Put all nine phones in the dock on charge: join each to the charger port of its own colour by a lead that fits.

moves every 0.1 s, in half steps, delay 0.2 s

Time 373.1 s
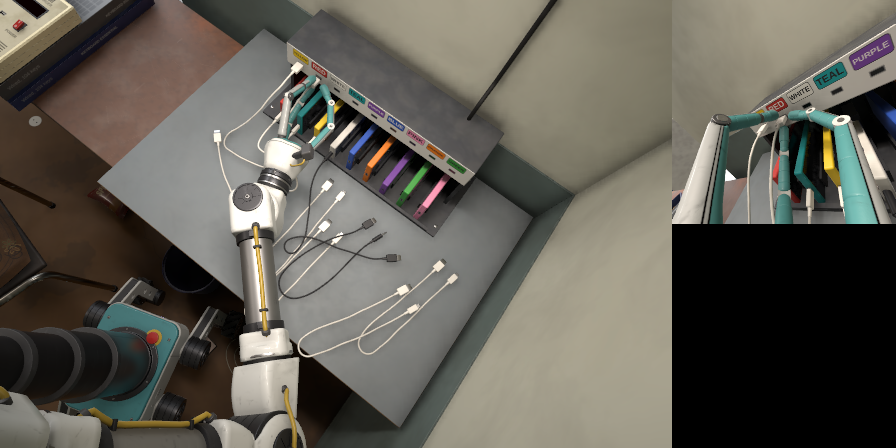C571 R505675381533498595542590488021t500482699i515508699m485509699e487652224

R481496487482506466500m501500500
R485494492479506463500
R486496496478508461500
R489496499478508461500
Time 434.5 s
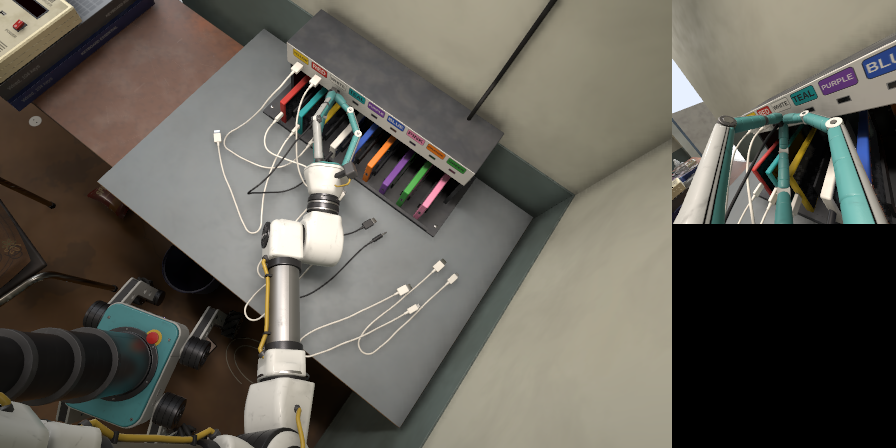C571 R514675375509490599552585504002t500492698i504502698m491505698e489649219

Rt499506498
Rt499507498m509491496
Rt499507498i499499500
hold
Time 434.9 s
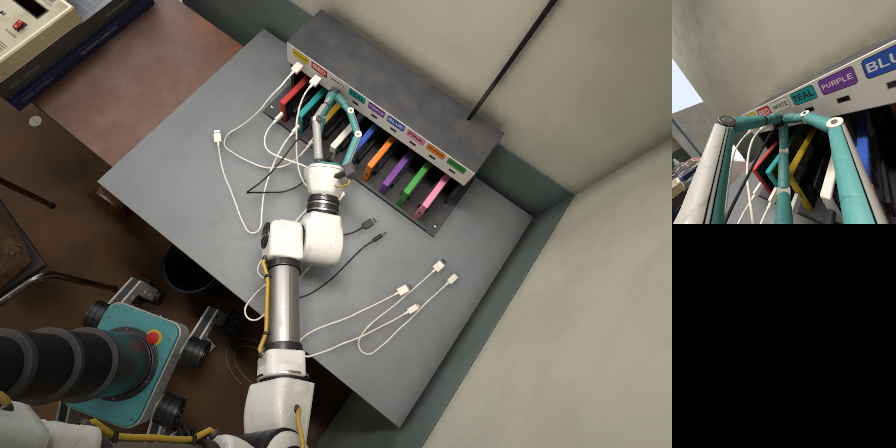C571 R514676375509490599552585504003t500491698i505502698m491505698e489649219

hold
R496496501502500501500t499511497i494496498m513489494
R497496503504500505500t499512496i493496497m514488493
R497496505504500505500t499512496m515488493
R499496504504500505500t499512495i493495497m516487492
R500494506t499514494i491494496m518486491
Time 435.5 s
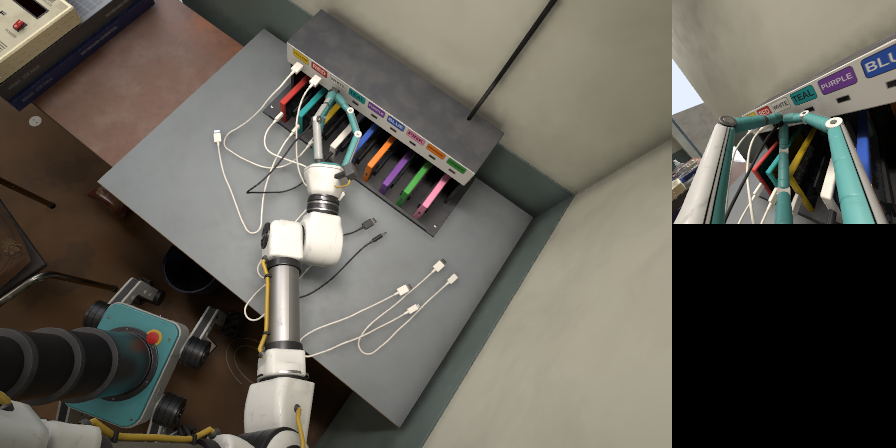C571 R514675375509489599551586505002t500492699i504502698m491505698e489649220

R500492508t499515494i488493495m520484490
R500492508t499516493i487492494m521484489
R501492510t499516494
Rt499516494i489493495m519484491
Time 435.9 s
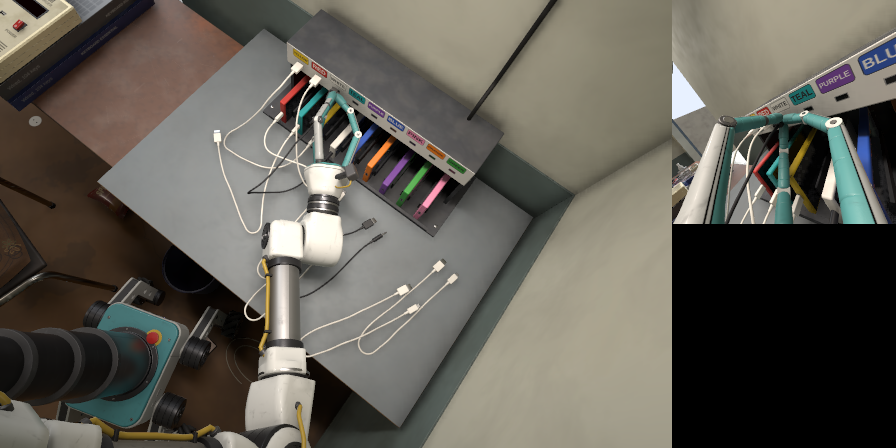C571 R515676375509488599549587506001t500492698i503502697m491505698e490648220

Rt499515494
R499492511
Rt499515494m520485490
Rt499516494
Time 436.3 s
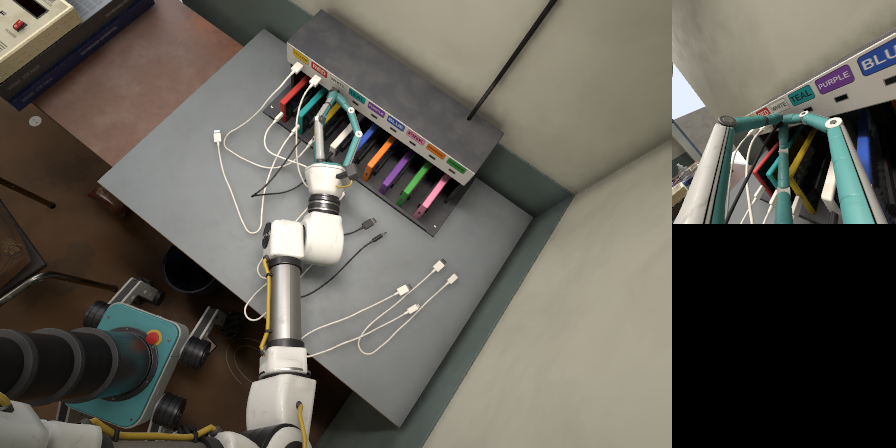C571 R515675375509488599549587506001t500492698i503502697m491504698e490648221

Rt499516494
Rt499516494
Rt499516494
Rt499516494i490494495
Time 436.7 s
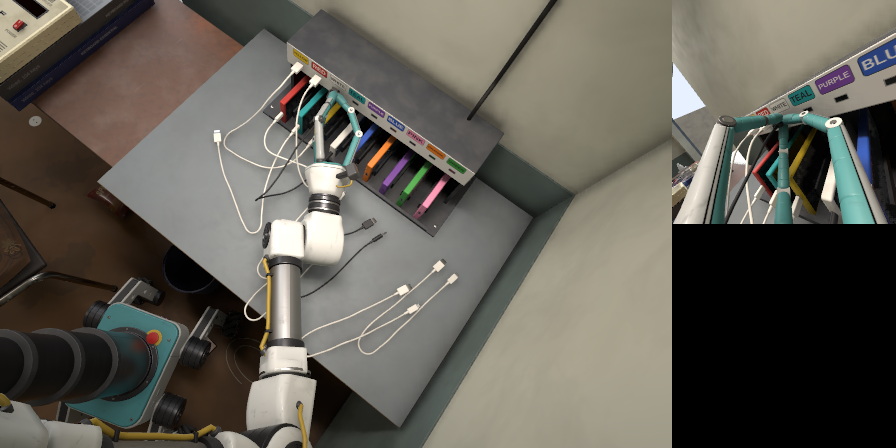C571 R515675375509488599549587506001t500492698i503501697m491504698e490648221

Rt499516494i490494496
Rt498516494
Rt498516494i491494496
R499492511502502499500t498516494
R495492512502506499500t498516494
R493492510502512499500t498516494
R489492512500516500500t498516494
R489492512501520502500t498516494
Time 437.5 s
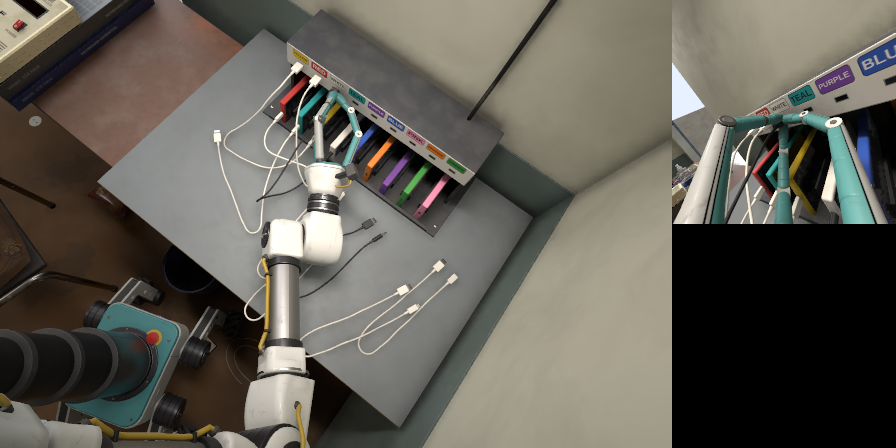C571 R515675375511487599549587505001t500492698i503502697m491504698e487650220

R489492514501520502500t498516494
R491494513500520500500t498516494
Rt498516494
Rt498516494
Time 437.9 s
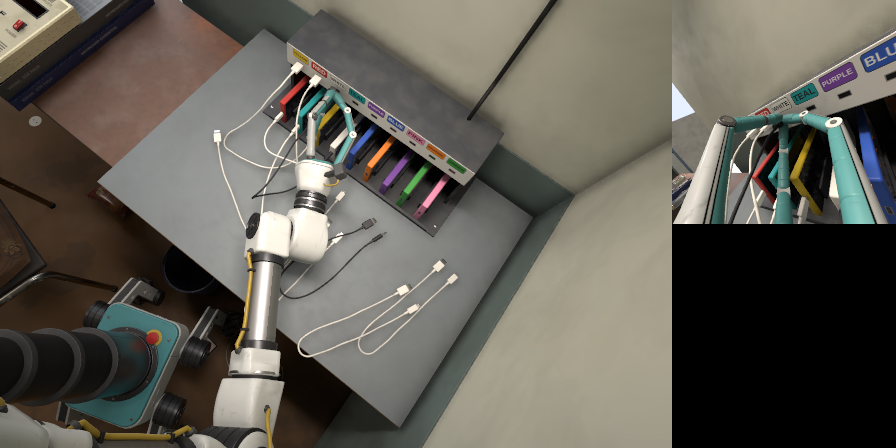C571 R514675376521488597549587500001t500492698i503501697m491504698e473661220

Rt498516494
Rt498516494
Rt498516494
Rt498516494
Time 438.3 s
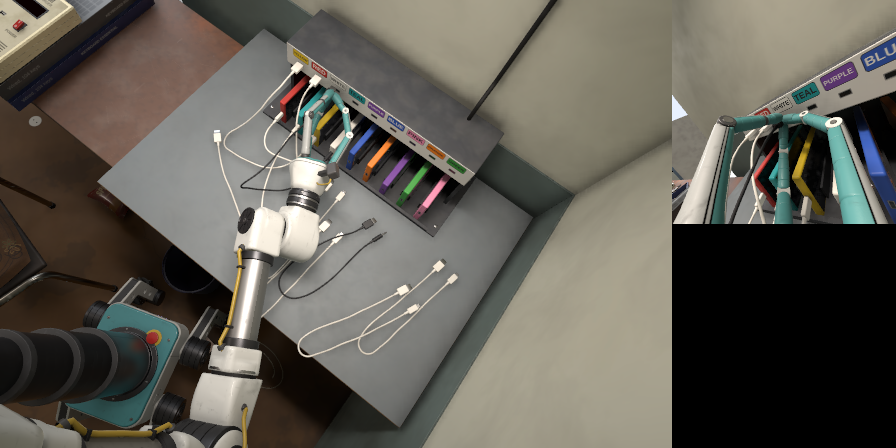C571 R513675376524488596549587499001t500492698i503501697m491504698e467664221

Rt498516494
Rt498516494
Rt498516494i491495497
Rt498516494
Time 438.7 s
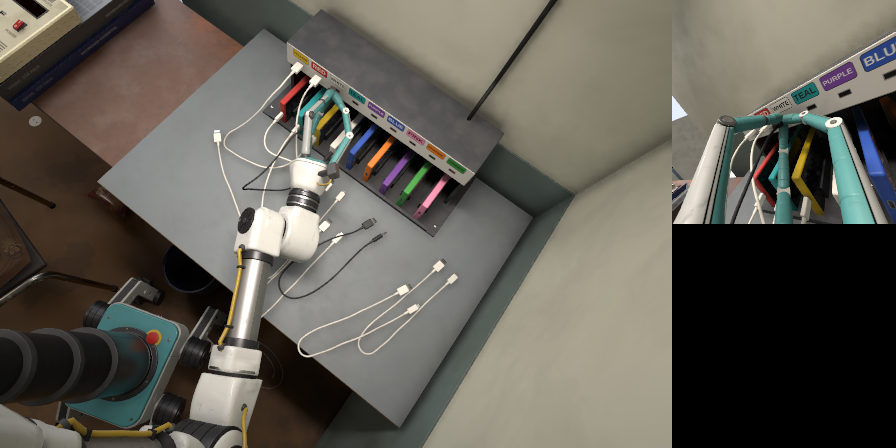C571 R514675375524488596549587499001t500492698i503501697m491504698e467664221

R500494508t499515495i492496498m518486492
R499494504t499513495i494497498m515487493
R496494501500502500500t499511496i496498499m514488494
R493496498502508499500t499510497i497498499m512488495
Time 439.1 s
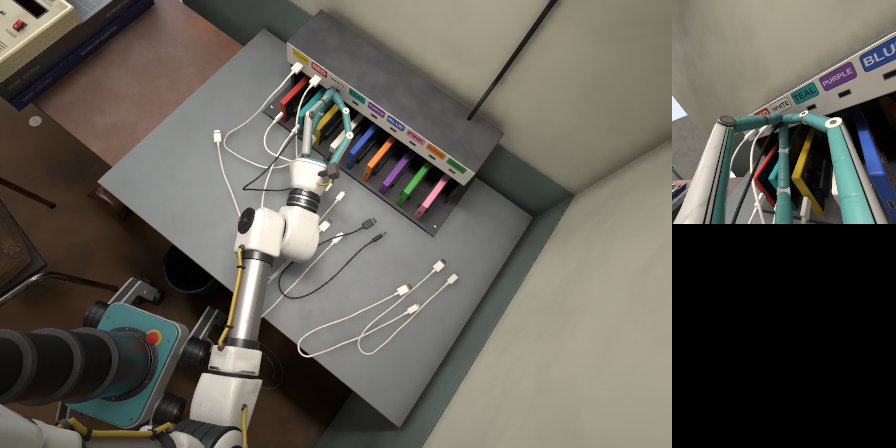C571 R513675375524488596549587499001t500492698i503502697m491504698e467664221

R490498495502516499500t499510497i498499499m512489495
R490500493503522497500t499509497m511489495
R491502492503526497500t499509497i498499499
R493504492501522498500t499505498i501501501m507493497
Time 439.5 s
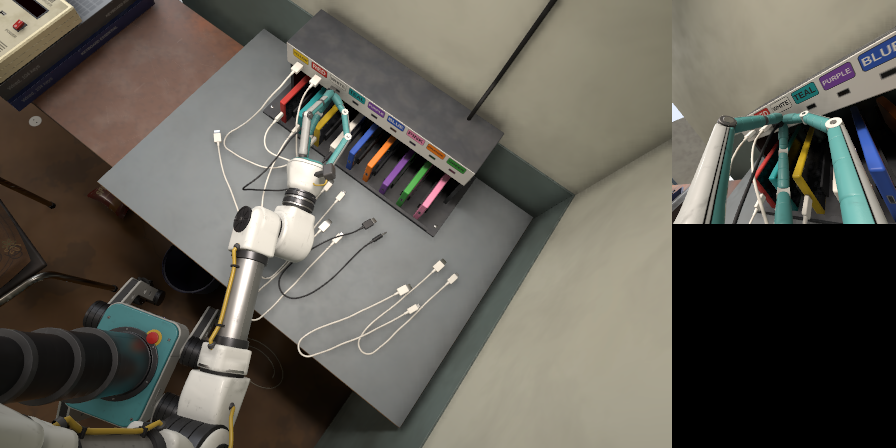C571 R513675375528487595549587497002t500492698i504502697m491504699e461667221

Rt499505498
Rt499506498m508492496
Rm509492496
hold
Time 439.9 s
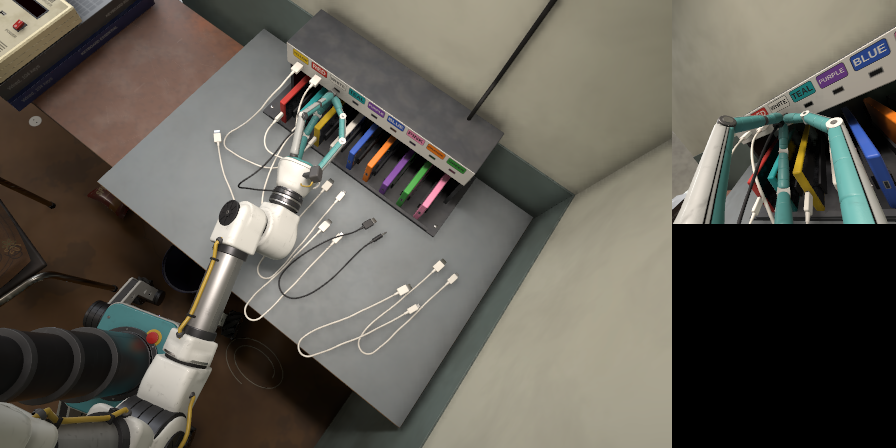C571 R513676374538486591550586492004t500491698i505503698m490505699e443673227

hold
hold
R496490501493504496500
R496488499483506492500
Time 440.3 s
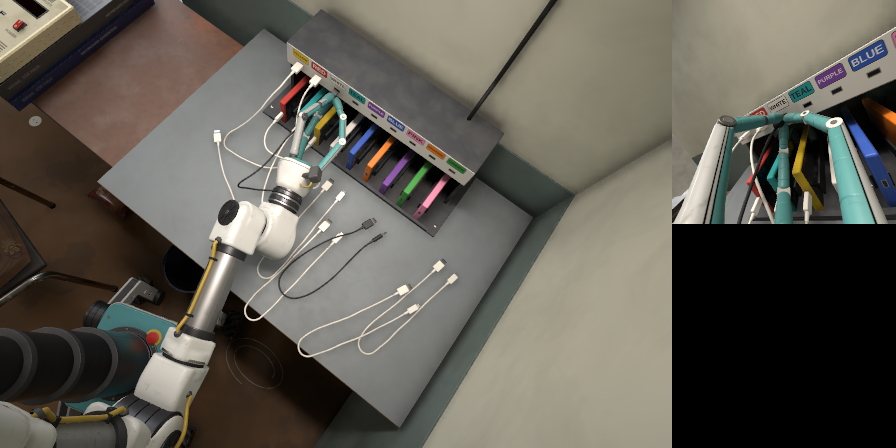C571 R513676374539486591550586492004t500491698i505503698m491505699e442673227

R494486500476510488500e344514592
R493492496474510489500e353504595
R494498495479508492500e398496572
R496500495
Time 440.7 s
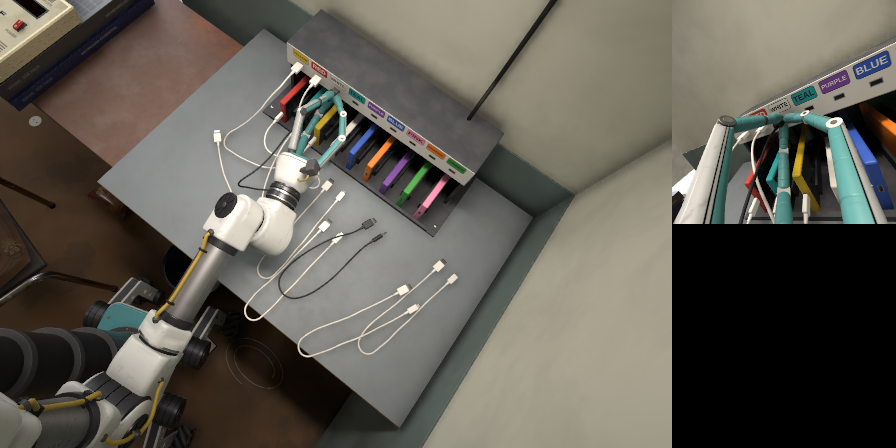C571 R513675374542493591554582481004t500491698i505503698m491505699e423675238

Ri500499499m508493496
hold
R498496499500502500500
hold
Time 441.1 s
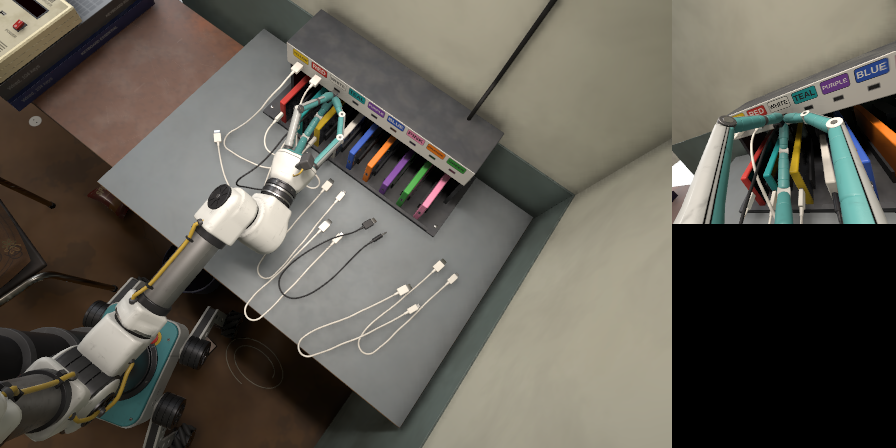C571 R513676373544498590555580476004t500492698i505503698m491505699e416675243

hold
hold
R498496501503500503500
R496496501504500505500
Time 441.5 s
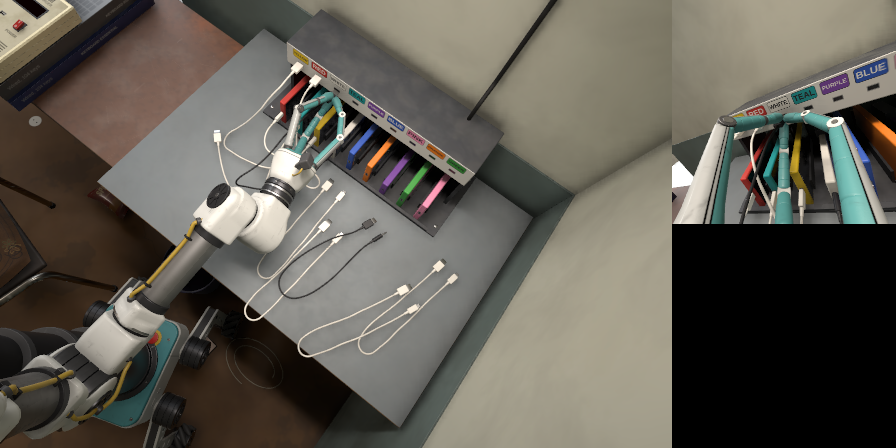C571 R513675373544498590554580475004t500492698i505503698m491505699e415675244

R497496503504498505500
hold
R499496502
R501498502
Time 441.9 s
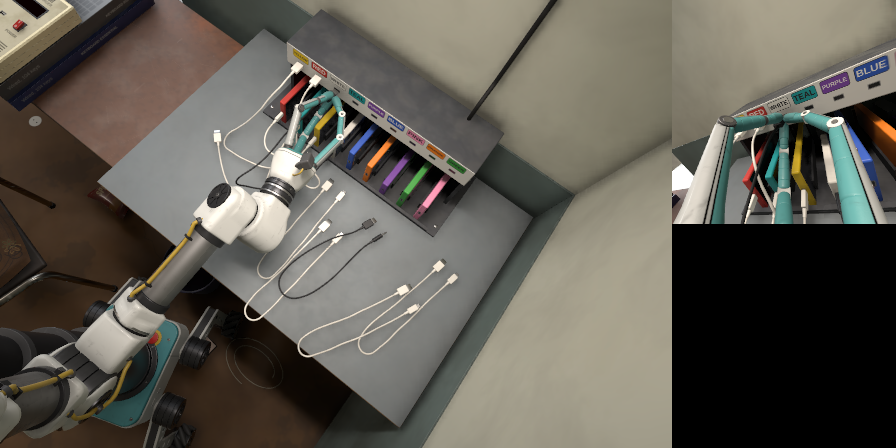C571 R513675374544497590553582477004t500492698i505503698m491505699e415675244

R501498502500496500500
R501498502500494500500
R501498502500494500500
R501498502500494500500
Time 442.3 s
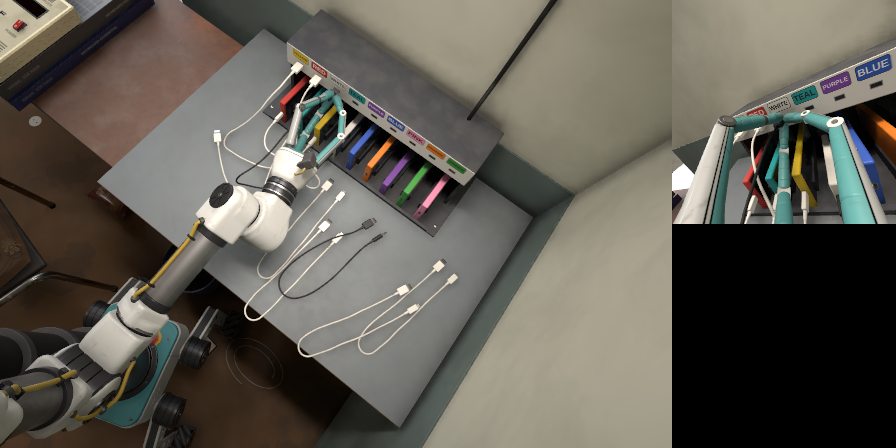C571 R513675374543497590553582478004t500492698i505503698m491505699e416675244

R499496502
Ri498499500m508492497
Rt499507498i497499499m509491496
Rt499508498i496498499m510490496
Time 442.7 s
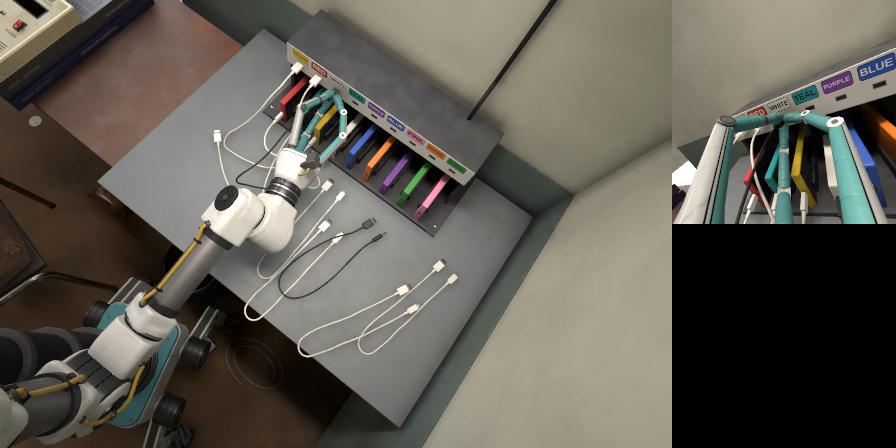C571 R513675375540497592553582479003t500491698i505503698m491505698e420675242

Rt499509497i495498498
Rt499508497
Rt499508497i496498499m509490496
hold
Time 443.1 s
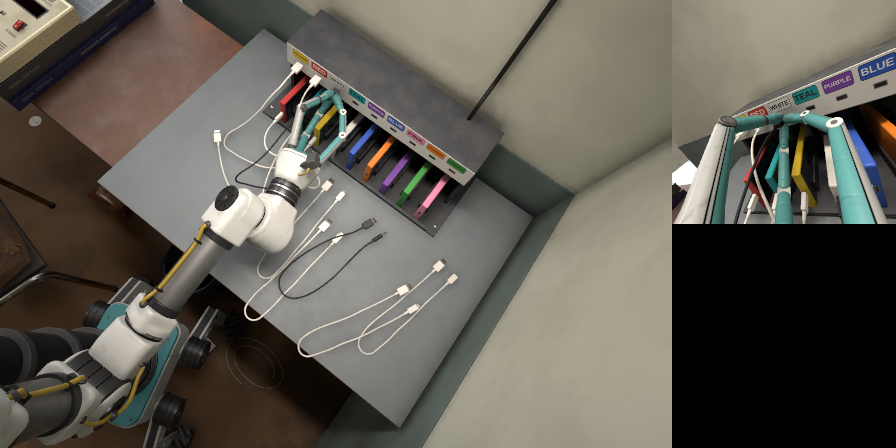C571 R513675375540497592553582479003t500492698i504503698m491505699e420675242

hold
R502496499500496500500t499512496i491494496m516486492
R504496501500492500500t499514495i489493495m518485491
R506496500500488500500t499514495
R509496502500486500500t499514495m518485491
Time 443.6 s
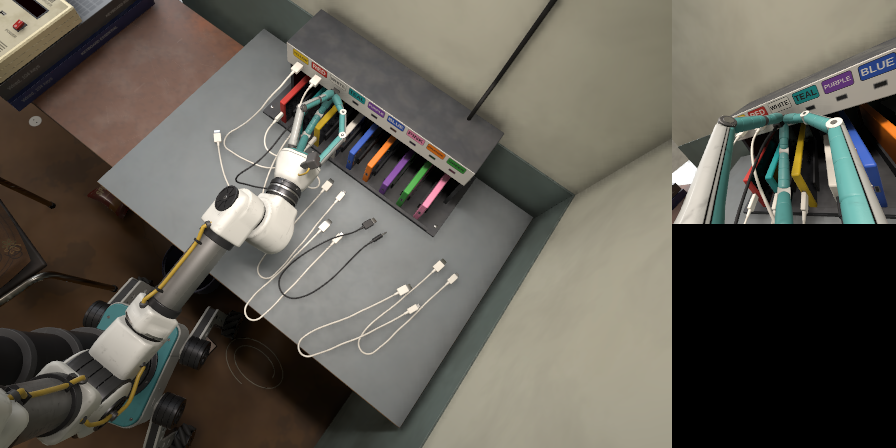C571 R513675375540498592553582479002t500492698i504503698m491505699e421675242

R509496502500486500500t499514494
R507496502500486500500t499514494
R507496504t499514495m517486492
R506496505502492499500t499513496
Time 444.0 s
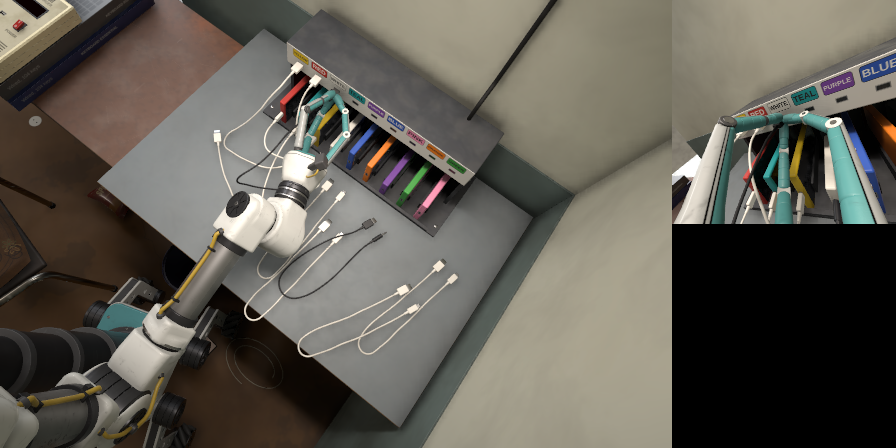C571 R514675375532498595554582483001t500493698i503502697m491505698e432675235

Rt499513496i491495496
Rt499514495
hold
Rt499514495
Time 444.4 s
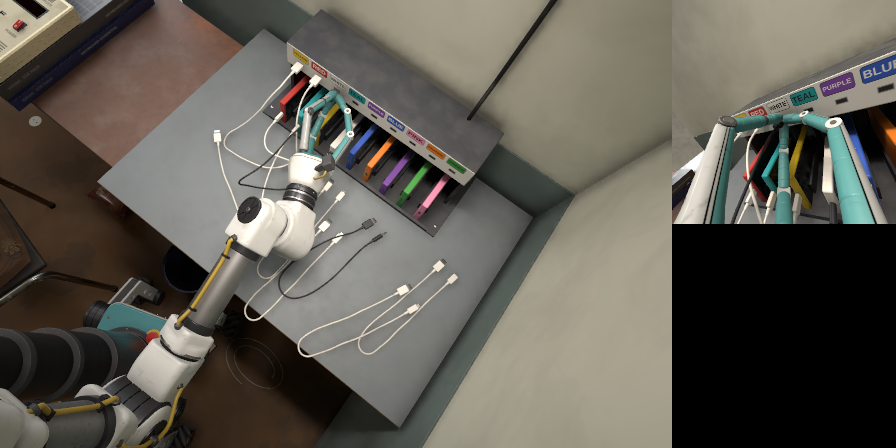C571 R515675375528497596555582486001t500492698i503502697m491505698e438674232

Rt499514495
Rt499514495
Rt499514494
Rt499514494i492495496
Rt499513495
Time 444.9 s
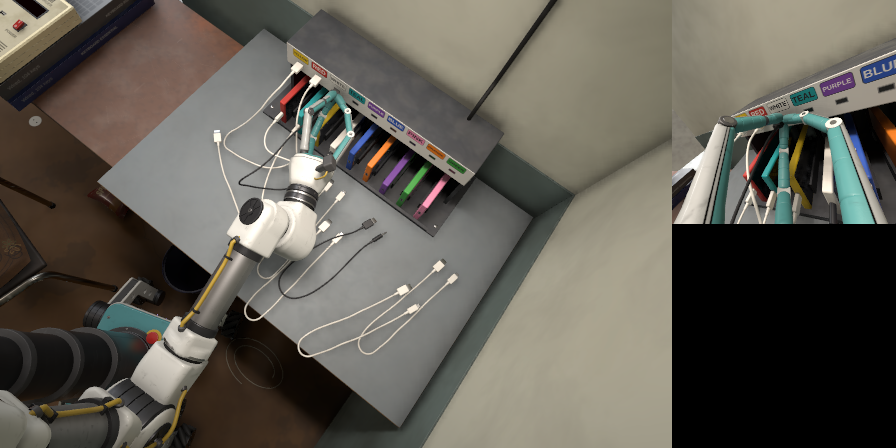C571 R515675375528497596555582486001t500492698i503502697m491505698e438674232

Rt499513495
Rt499514495i491494496m519484491
R502496506503502503500t499515495i490494496m519484490
R502496506506502507500t499515494
R502496508507500508500t499515495m518485491
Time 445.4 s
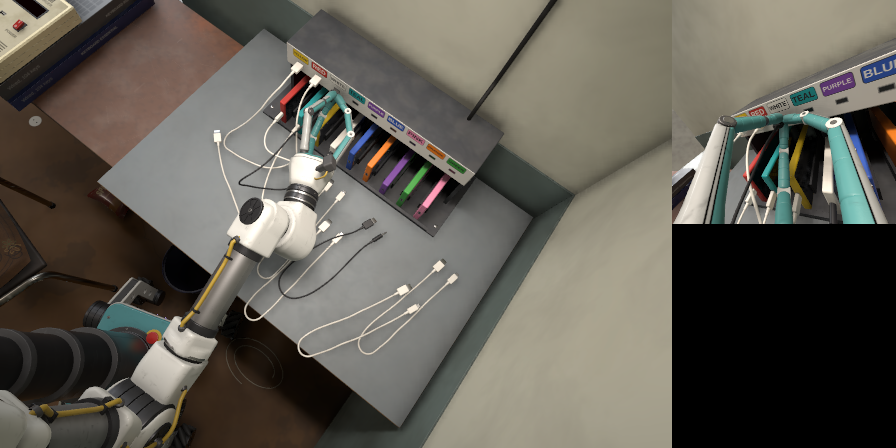C571 R515675375528497596555583487001t500493698i503502697m491505698e438674232

R502496508507500508500t499514495
R503496510506500507500t499514495
R503496510t499515494
Rt499515495
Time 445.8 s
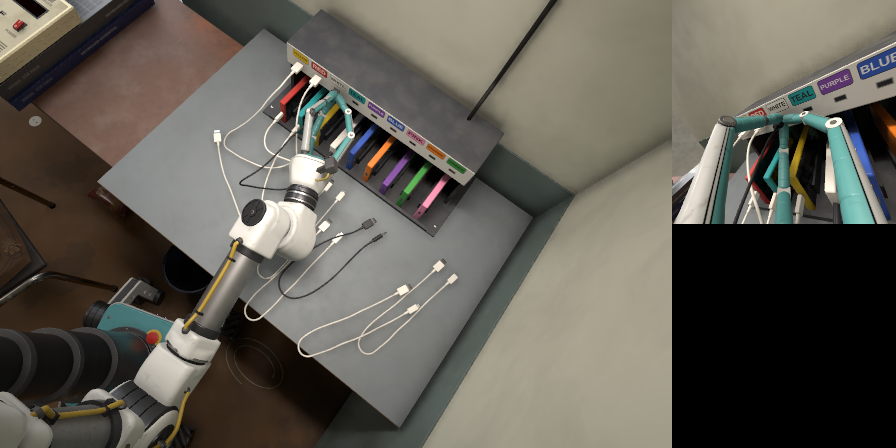C571 R515676375528495596551585489001t500493698i503502697m491505698e440674231

Rt499514495
Rt499514495m518484491
Rt499514495
Rt499514495
Rt499514495
